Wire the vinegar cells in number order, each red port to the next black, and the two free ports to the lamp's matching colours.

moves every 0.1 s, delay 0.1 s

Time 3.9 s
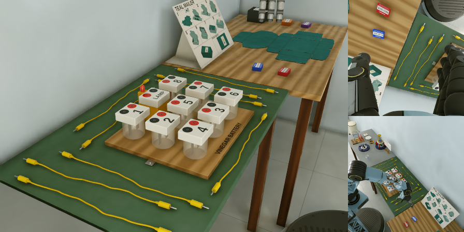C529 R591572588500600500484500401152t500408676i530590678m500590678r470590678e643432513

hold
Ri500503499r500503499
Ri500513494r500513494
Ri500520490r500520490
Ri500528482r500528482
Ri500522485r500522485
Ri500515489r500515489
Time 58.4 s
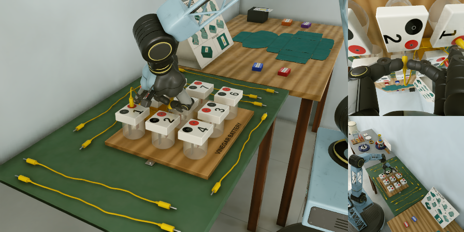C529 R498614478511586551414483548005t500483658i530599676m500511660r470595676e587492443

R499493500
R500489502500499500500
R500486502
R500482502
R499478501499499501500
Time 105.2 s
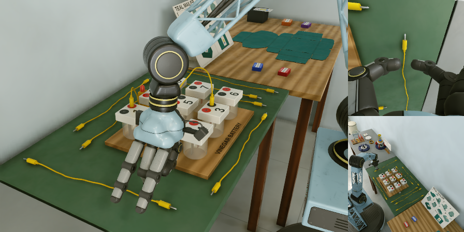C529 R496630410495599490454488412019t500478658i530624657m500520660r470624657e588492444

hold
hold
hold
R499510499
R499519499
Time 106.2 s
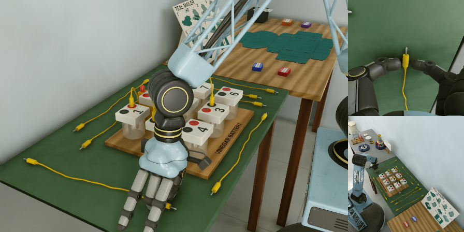C529 R496645408495599490453488412019t500478658i530624657m500520660r470624657e578496444

R500502500
hold
R500501500t500499501
Rt500501501m500498500
Rt500504501m500495500
Rm500495500
Rt500504501m500495500
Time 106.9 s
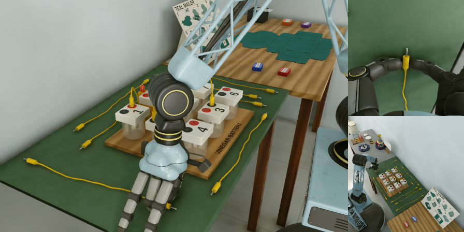C529 R496645408494599490453488412012t500481658i530624657m500517660r470624657e578496444

Rt500503500m500495500
Rt500503500m500495500
Rt500499500m500499499
Rt500501498i500497502m500495496r500498502
Rt500504497i500493506m500490494r500494505
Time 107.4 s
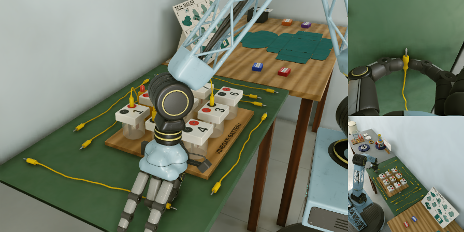C529 R496645408494599490453488412008t500483657i530624658m500514660r470624657e578496444

Rt500502499i500493506m500494497r500493506
Ri500493506m500496499
R500498500i500494505m500497499r500495504
R500495500i500496503r500497502
R501486501500502500500t500503499i500499501m500496498
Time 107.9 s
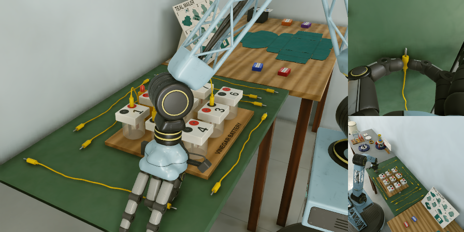C529 R496645408494599490453488412006t500483657i530614666m500512660r470616664e578496444

R502475503500506501500i500501499m500496498r500499501
R502464503502517502500t500504499i500500499m500495498r500497502
R502459502503527503500t500504498m500494497
R504461503504531503500t500505498i500496502m500493497r500498501
R507467506504531502500i500494504m500492496r500496502
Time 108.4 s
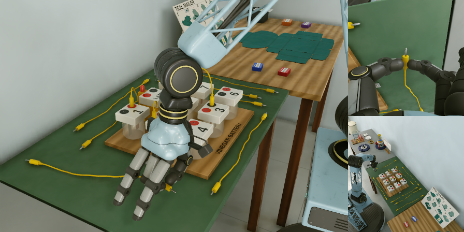C529 R497629409489599495431488429005t500484657i530613666m500512660r470612667e590491442

R508472508505530502500t500506497m500491496r500495503e525494499
R510474509506531501500i500494504m500490495r500493504e521496501
R512474512506533501500t500507497i500494504m500489495r500493504e519497501
R514475514506534500500t500507496i500494504m500488494r500493504e516497501
R516477516506535499500t500508496i500494503r500494503
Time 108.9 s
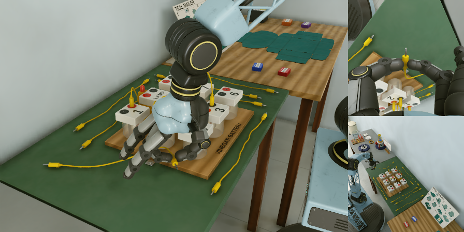C529 R503613416488598513402490483005t500484658i530604672m500512660r470604672e606488441

R517478518506537498500t500509495i500495503m500487492r500495503
R518478518507538497500i500495502m500486492r500495503
R519478520507539496500i500495502r500495502
R519478520506539496500
R519478521505539495500
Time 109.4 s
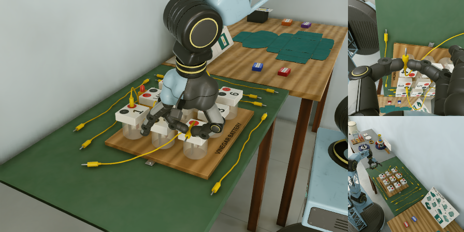C529 R512602425503597526410492543005t500484658i530597675m500512660r470597675e609487441

R519477522505539494500
R519479521504540493500i500499501r500499501
R519481521503540492500
R518486520501539492500
R516492520500539492500
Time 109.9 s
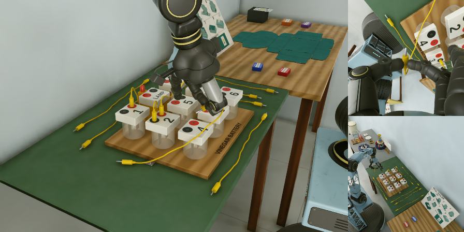C529 R523591437532593518466494594005t500484658i530595676m500512660r470595676e608487443

R515505517500539492500
R513519515499539492500
R509535511498537493500
R505548507498532494500
R502550503498525496500
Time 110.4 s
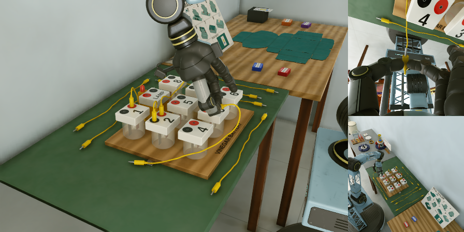C529 R529600443546589491526496596005t500484658i530595676m500512660r470595676e603488446

R500540501498518498500
R501523501499511499500
R500510500
hold
R500499500
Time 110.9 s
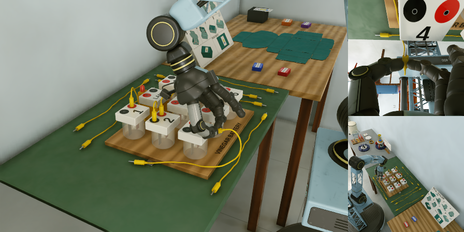C529 R529615443546586479548496588005t500484658i530595676m500512660r470594676e593490449

hold
R500494500
R500486500
R497477498502500503500
R492471496505499507500
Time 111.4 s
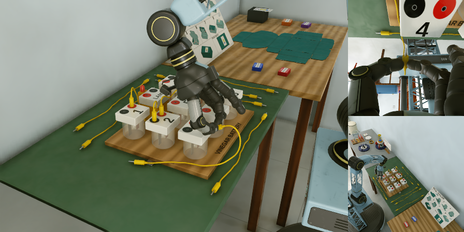C529 R529611443545587479547496588005t500484658i530595676m500512660r470594676e595490449

R486465491509499513500
R478462487513499518500
R472460484513498519500
R469461483510497516500
R466462483506497512500
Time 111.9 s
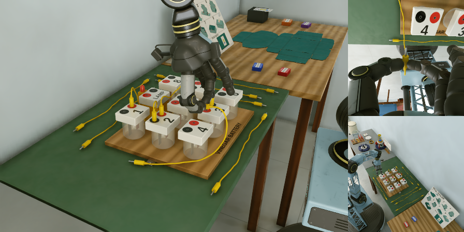C529 R516590436518598499546492588005t500484658i530595676m500512660r470594676e613486444

R464463482503497508500
R462464482501497505500
R461464482499497504500
R462464482499497504500
R462464482499497504500
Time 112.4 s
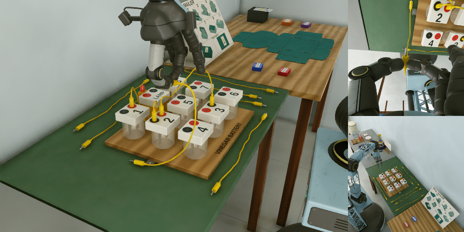C529 R497570427508600502542495591005t500484658i530595676m500512660r470594676e605488443

R462465482499497504500
R462465483499497504500
R462465482499497503500
R461464482499497503500
R461465482499497504500
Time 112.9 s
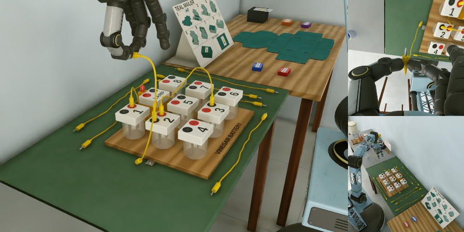C529 R477551417502600501538498593005t500484658i530595676m500512660r470594676e589492441

R462465482498497504500
R466474485498497503500
R470488489499497502500
R482505495
R497520502500499500500e499500505
